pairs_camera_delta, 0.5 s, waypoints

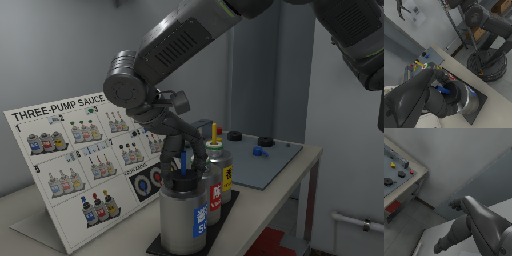R 622 -341 1403, 0 96 27, -83 -16 54, 96, tips 15 -12 123, 21 106 124, 4 106 125, -13 107 122, -28 104 102. L -18 93 679, 0 96 27, -70 19 -69, 54, tips 15 -13 124, 24 -82 126, 6 -81 126, -9 -41 58, -22 -41 53. Base. Camera 421, 0 -96 -27

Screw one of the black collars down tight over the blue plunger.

R: position x=+1 y=+0 z=+0 rotation rx=-0.1 ry=+0.0 rz=+0.1 thumb thumb_x=+0 thumb_y=+0 thumb_z=+0 | L: position x=+2 y=+0 z=+0 rotation rx=+0.4 ry=-46.1 rz=-12.6 grip=+7 thumb thumb_x=+1 thumb_y=+5 thumb_z=+0 index index_x=-1 index_y=-3 index_z=+0 middle middle_x=+0 middle_y=-4 middle_z=+0 ring ring_x=+0 ring_y=+1 ring_z=+2 little little_x=+0 little_y=+0 little_z=+2 | base forward=+0 left=+0 turn_left=+0.0
